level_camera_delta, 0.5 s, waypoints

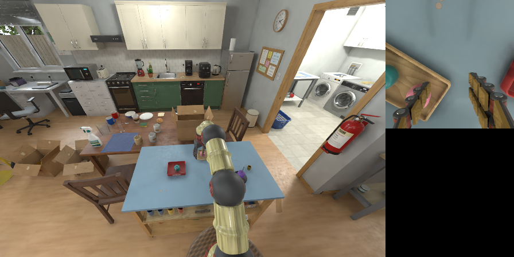R 59 904 781, -1 100 -1, -87 -2 -49, 64. Base. Camera 999, 0 61 79, 100 0 0

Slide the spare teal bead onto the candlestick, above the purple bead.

R626504561501500499500
